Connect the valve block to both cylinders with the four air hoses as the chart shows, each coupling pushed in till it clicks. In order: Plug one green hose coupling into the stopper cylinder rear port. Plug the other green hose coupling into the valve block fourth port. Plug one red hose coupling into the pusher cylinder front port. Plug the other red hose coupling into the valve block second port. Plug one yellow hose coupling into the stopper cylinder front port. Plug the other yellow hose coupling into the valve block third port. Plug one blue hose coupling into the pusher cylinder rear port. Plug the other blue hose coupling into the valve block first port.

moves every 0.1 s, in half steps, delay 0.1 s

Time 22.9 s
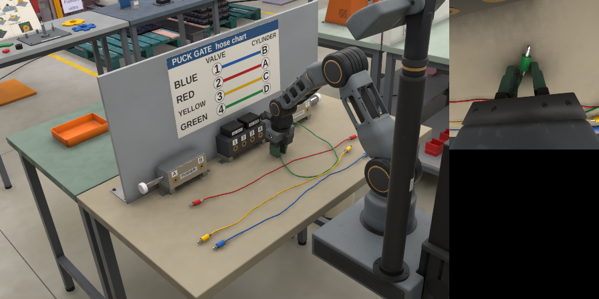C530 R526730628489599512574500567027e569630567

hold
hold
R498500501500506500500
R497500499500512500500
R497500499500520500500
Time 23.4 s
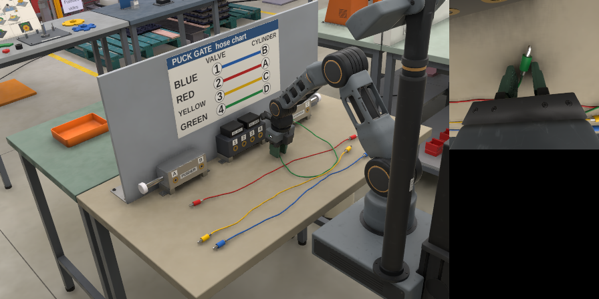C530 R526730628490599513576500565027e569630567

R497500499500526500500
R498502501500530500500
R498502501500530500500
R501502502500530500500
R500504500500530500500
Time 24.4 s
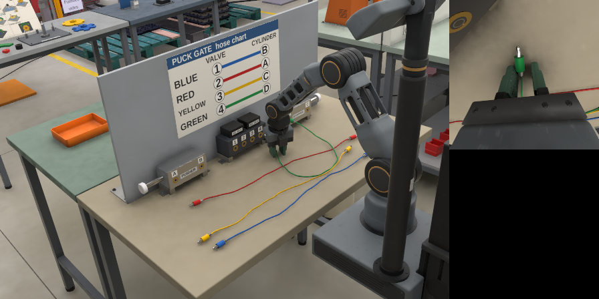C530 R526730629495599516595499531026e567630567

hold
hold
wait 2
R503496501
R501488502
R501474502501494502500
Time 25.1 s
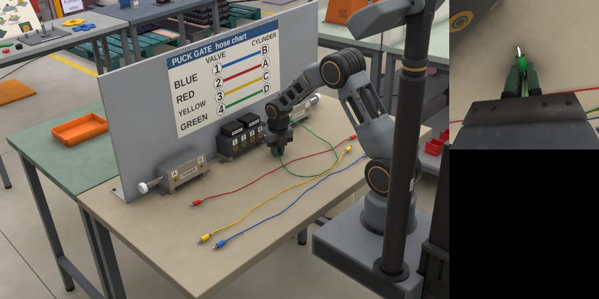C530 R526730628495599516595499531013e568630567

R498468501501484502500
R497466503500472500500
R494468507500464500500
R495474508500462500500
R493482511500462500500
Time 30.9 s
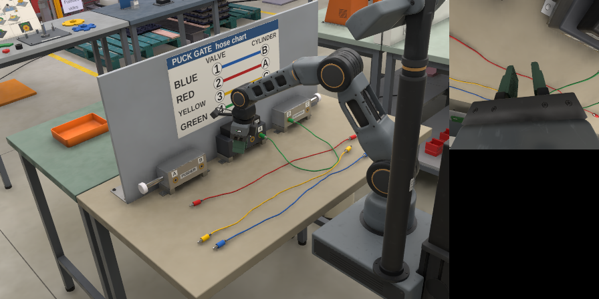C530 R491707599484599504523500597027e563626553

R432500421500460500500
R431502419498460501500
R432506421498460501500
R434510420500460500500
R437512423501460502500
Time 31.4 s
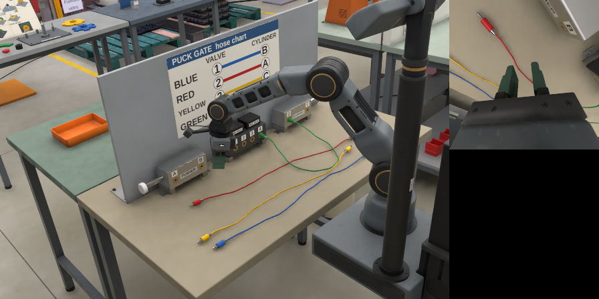C530 R471709576484599497483500599027e552630547

R442516430499460503500
R454526445498460501500
R467532459500462500500
R482528475500470500500
R491520488500480500500
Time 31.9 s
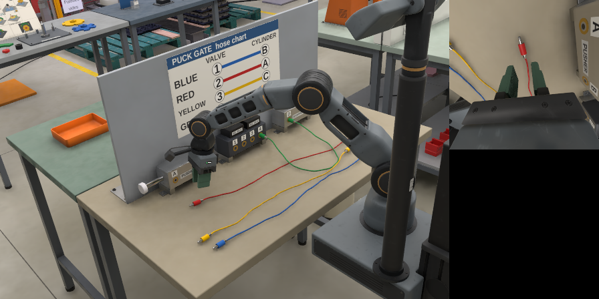C530 R460715563486599492451500587027e543637544

R497510497500490500500
hold
hold
R500500500
R500502500
R500514500
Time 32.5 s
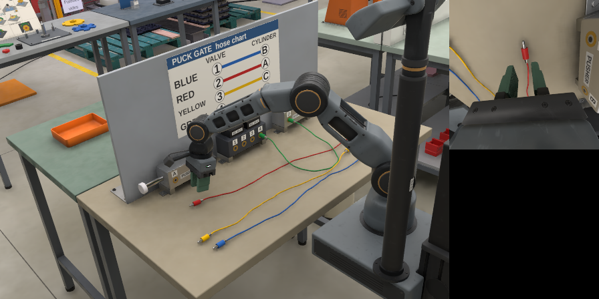C530 R460716562486599492447500585027e542638544

R501530502
R499544503
R499548503
R501546502500502500500
R501536502
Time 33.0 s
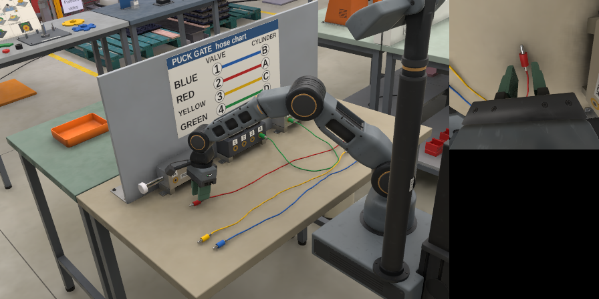C530 R459726563487599491447500585027e540640545

R501526502
R499516503501502502500
R501508502
hold
hold
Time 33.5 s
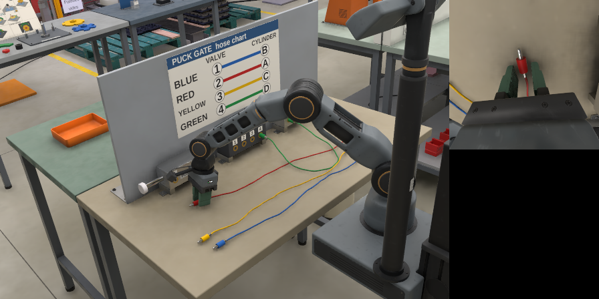C530 R459730563486599492448499586027e538642546

R500504500499500498473
hold
hold
hold
hold
hold
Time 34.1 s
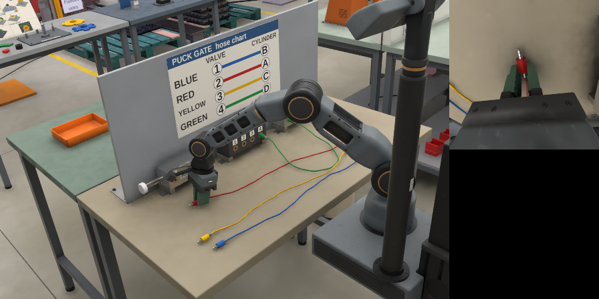C530 R459730563486599492448500586014e538643546

R501502497498500501500
hold
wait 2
R502500499
R502496499
R500492500500506500500
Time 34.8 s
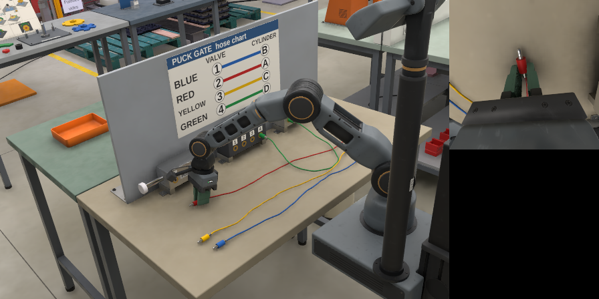C530 R459730563486599491448500586013e538642546

R498488501500514500500
R498484501500524500500
R500482500500534500500
R498482501500538500500
R496482501500538500500
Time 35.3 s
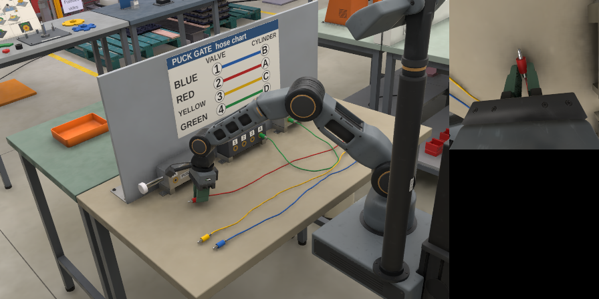C530 R459727563484599494467500594013e540640545

R493482503500538500500
R493484503500538500500
R489486504500538500500
R487486505500538500500
R485488506500538500500
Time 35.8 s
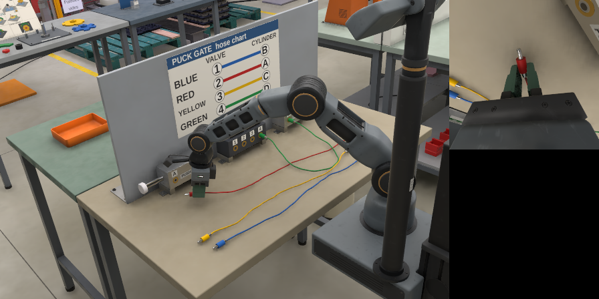C530 R457723564483599499498500600013e540640544

R484492504500538500500
R484494504500538500500
R484494504500538500500
R486496503500538500500
R488496502500538500500
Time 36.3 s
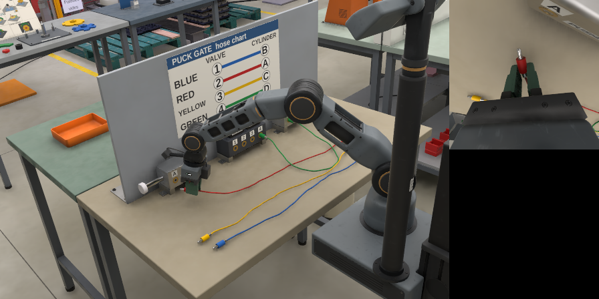C530 R453720565484599506536500593013e537642543

R491498504500538500500
R493498503500538500500
R493498503500538500500
R494498502500536500500
R497500503500530500500
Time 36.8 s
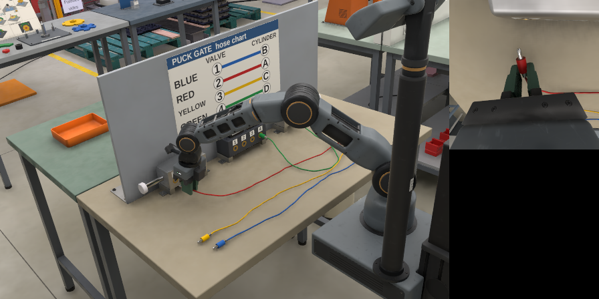C530 R451720566487599510563500578013e535644542

R498500501500520500500
R498500501500510500500
hold
hold
hold
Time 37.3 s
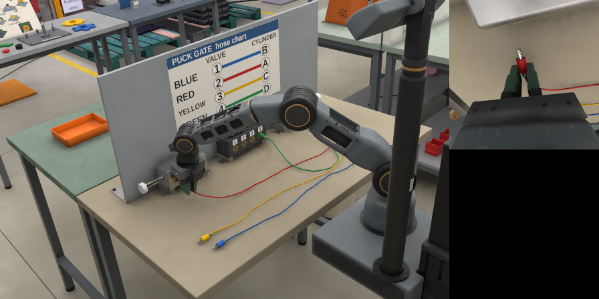C530 R450720566489599512575500567013e534646542

R496498508
R492496518
R487496522
R484498521
R484500519
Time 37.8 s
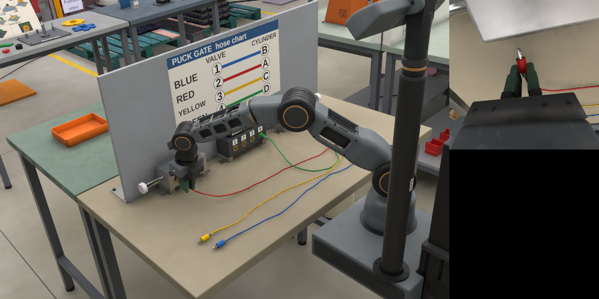C530 R448719570489599512574500567013e532649544

R486500518
R487498516
R488498513
R487498516
R485498516
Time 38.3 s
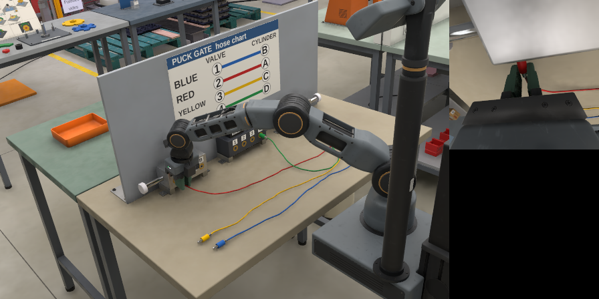C530 R445719573490599512574500567013e530654546

R487498516
R483498517
R485498516
hold
R494498507
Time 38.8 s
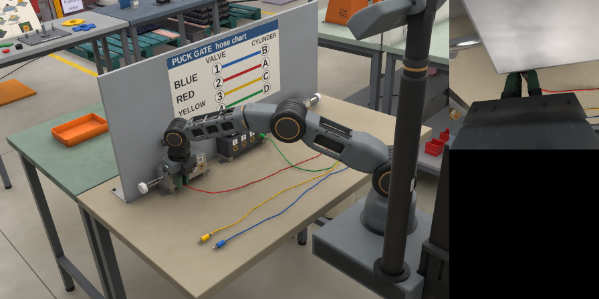C530 R444719575491599511575499567013e528657547

R497500503
R499500503
hold
hold
R500498500
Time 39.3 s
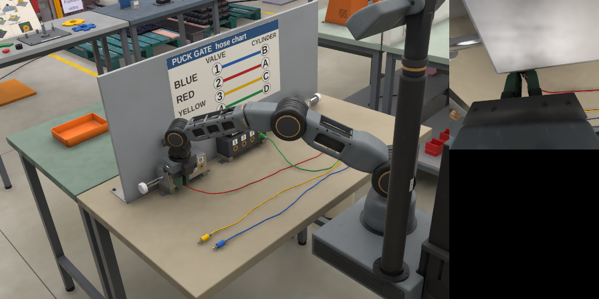C530 R444719575489599512574500567013e529655547

R502498499
R504498499
hold
hold
R502498499500502500514
R501500502
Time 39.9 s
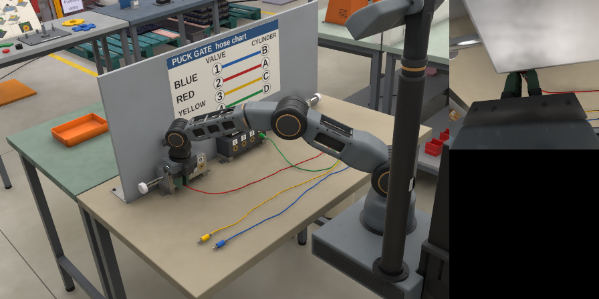C530 R444719575489599512574500567013e529655547

hold
hold
hold
hold
hold
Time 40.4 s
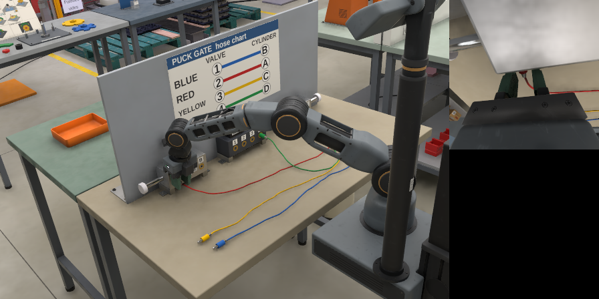C530 R444719575489599512575500566027e529655547

hold
R506482493
R515462488
R531452492500502500500
R551456504500508500500
R577466522500518500500
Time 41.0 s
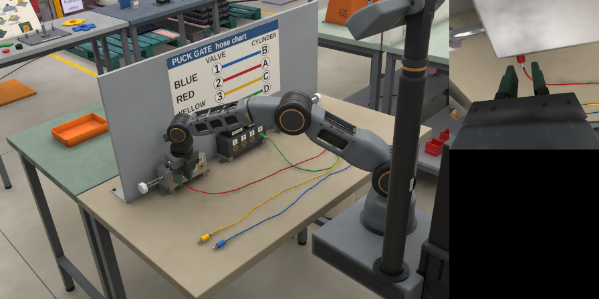C530 R447713573489599512575500566027e533649545

R597474536500528500500
R604484544499534498500
R606490550499538498500
R607496552499540498500
R607496552499538498500
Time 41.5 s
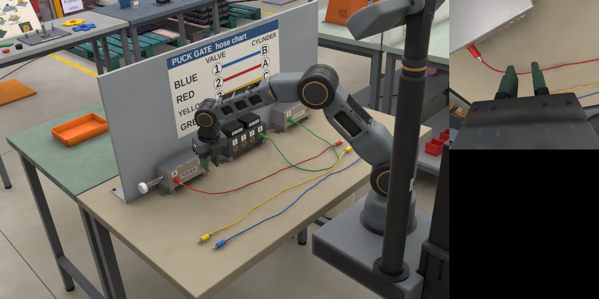C530 R471708582492599515589501545027e549632546

R604498550499538498500
R605500552502540499500
R608500554502540499500
R607500552499538498500
R605498552499538498500
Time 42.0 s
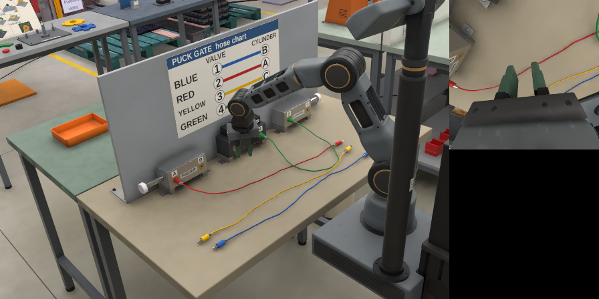C530 R499707596497599517599501512027e565623547

R605498552499538498500
R606500554499538498500
R605500552500538500500
R605500552502540499500
R607498552501540497500
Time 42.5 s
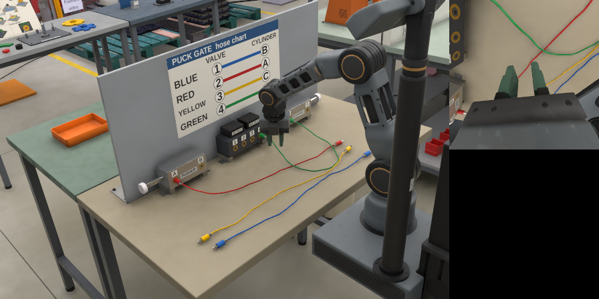C530 R529707610503599516597501474027e579618548

R605500552499538498500
R603502553500538500500
R606504554502538499500
R605506552501538497500
R604510550499538498500
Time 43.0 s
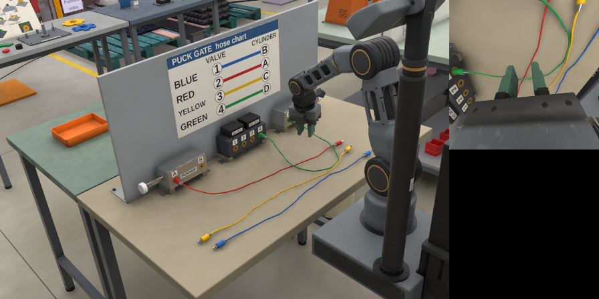C530 R554708622508599514584501446027e584618550

R599516548499538498500
R581524540499538498500
R561532531502538499500
R537530520502530499500
R521524511500520500500
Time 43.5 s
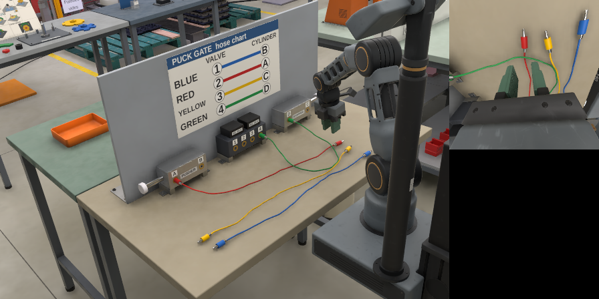C530 R578714633513599510558500419027e588621559

R508514504
R503506501
hold
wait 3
R498498501
hold
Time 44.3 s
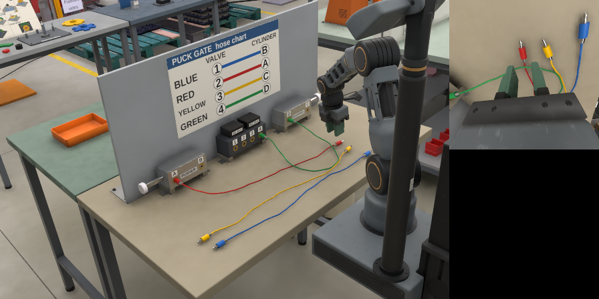C530 R579716634514599509553500415027e588621561

hold
hold
R508518505
R514538510
R518554513
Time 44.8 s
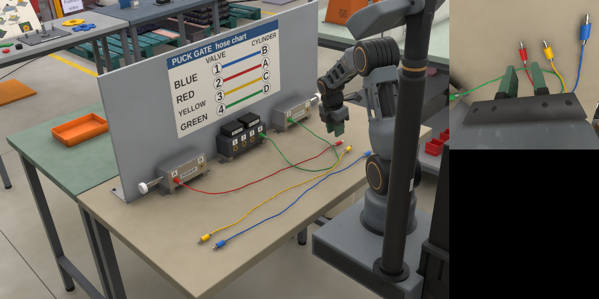C530 R580718634514599509553500415027e588622561

R512556508
R497548499
R484532491
R480518486502498499500
R485510489
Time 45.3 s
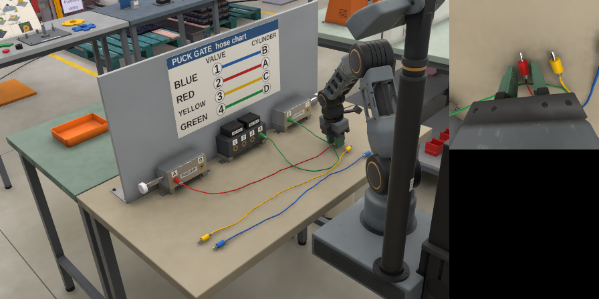C530 R579730634514599509554500416027e587626568

hold
R497502497
hold
R499502498498500501472
hold
